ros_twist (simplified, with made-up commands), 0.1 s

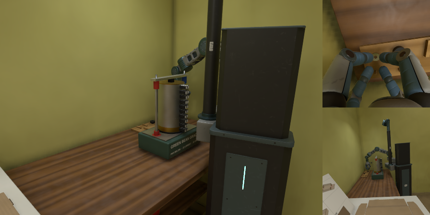R 431 492 62, 0 0 -100, -36 93 0, 24, tips 0 -22 157, 22 0 158, 0 22 157, -22 0 157. Base. Camera -922 -41 478, 87 42 -26, 43 -90 0

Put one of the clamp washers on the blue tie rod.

twist: {linear: {x: 0.019, y: 0.011, z: -0.029}, angular: {x: 0.00, y: 0.00, z: 0.00}}
gripper: {position: 0.025}
thumb: {thumb_x: 0.000, thumb_y: 0.000, thumb_z: 0.000}
index: {index_x: 0.000, index_y: 0.000, index_z: 0.000}
middle: {middle_x: 0.000, middle_y: 0.000, middle_z: 0.000}
ring: {ring_x: 0.000, ring_y: 0.000, ring_z: 0.000}
cmd_vel: {linear: {x: 0.000, y: 0.000}, angular: {z: 0.00}}
